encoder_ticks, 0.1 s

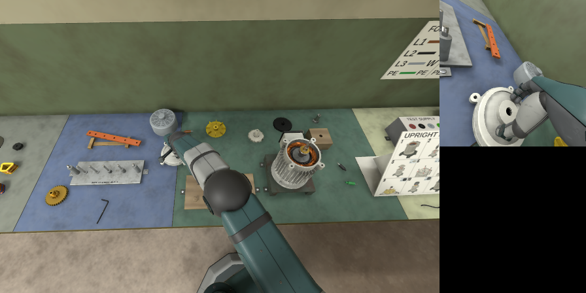R joints -90 73 56 14 0, 45 748 816, 0 0 -100, 0 100 0, 62, tips 15 8 124, 21 85 125, 4 85 125. Torso joints 671. Base. Head 58 58. Camera -23 232 1609, 28 45 -85, 85 -53 0
1024,2879,2684,2210,2048,62,15,8,124,21,85,125,4,85,125,671,0,0,2048,2709,2707

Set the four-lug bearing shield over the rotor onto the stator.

1024,2886,2679,2208,2048,63,15,8,124,21,86,125,4,85,125,671,0,0,2048,2708,2707
